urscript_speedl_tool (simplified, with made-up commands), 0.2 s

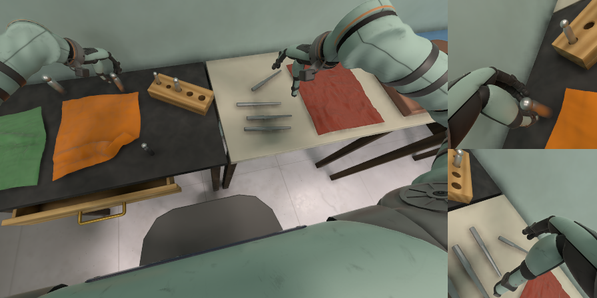R 175 350 346, 0 100 0, -37 0 93, 81, tips 13 -10 103, 18 89 104, 3 90 105. L -343 448 435, 1 100 0, -37 0 -93, 26, tips 13 -20 105, 20 -59 105, 5 -58 105. Base. Camera 1295, 4 93 38, 100 -4 0

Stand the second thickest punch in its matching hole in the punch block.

right: speedl(in_tool([0.000, 0.000, 0.000, 0.00, 0.00, 0.00]), a=5)
right: rq_move(0)
right: set_thumb([0.000, 0.000, 0.000])
right: set_index([0.000, 0.000, 0.000])
right: set_middle([0.000, 0.000, 0.000])
left: speedl(in_tool([0.003, -0.002, 0.072, 0.00, 0.00, 0.00]), a=5)
left: rq_move(200)
left: set_thumb([0.000, -0.012, 0.000])
left: set_index([0.000, 0.011, 0.000])
left: set_middle([0.000, 0.014, 0.000])
set_base([0.000, 0.000, 0.00])
